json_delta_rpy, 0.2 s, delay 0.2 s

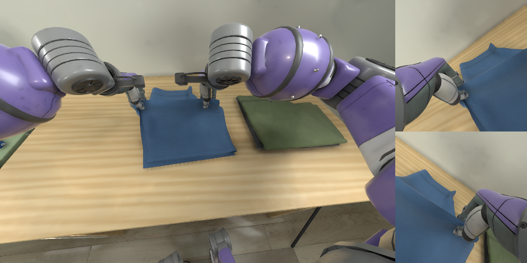R 498 -180 98, 9 -2 -100, 95 -29 9, 3, tips 16 30 124, 22 48 125, 7 48 125, -12 47 122. L 558 17 98, 10 -3 -99, -95 29 -10, 0, tips 19 -40 124, 21 -56 126, 4 -53 125, -13 -49 122. Base. Head -22 52. Camera 188 -28 376, 57 -23 -79, -37 -93 0

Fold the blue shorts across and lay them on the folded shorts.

{"right": {"position": {"x": -0.6, "y": 0.3, "z": 15.6}, "rotation": {"roll": -0.5, "pitch": -1.2, "yaw": 0.0}, "grip": 0.00}, "left": {"position": {"x": -0.4, "y": 0.4, "z": 15.2}, "rotation": {"roll": -0.2, "pitch": -1.2, "yaw": 0.0}}}
